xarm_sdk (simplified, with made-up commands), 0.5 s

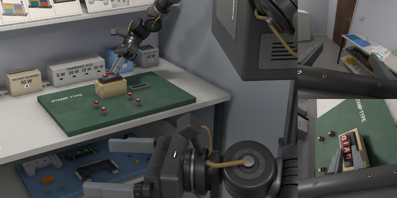R 422 -660 111, 52 53 -67, 44 -84 -31, 22. L 390 410 364, 96 -25 -7, -25 -97 1, 110. Camera 344 970 727, -3 -91 -41, -100 4 -2
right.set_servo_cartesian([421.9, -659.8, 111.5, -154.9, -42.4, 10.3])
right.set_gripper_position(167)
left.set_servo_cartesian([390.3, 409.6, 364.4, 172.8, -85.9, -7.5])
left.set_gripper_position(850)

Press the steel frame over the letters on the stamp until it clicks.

right.set_servo_cartesian([420.4, -657.6, 115.4, -173.6, -45.0, 23.3])
right.set_gripper_position(122)
left.set_servo_cartesian([390.2, 409.6, 364.5, 172.5, -86.0, -7.2])
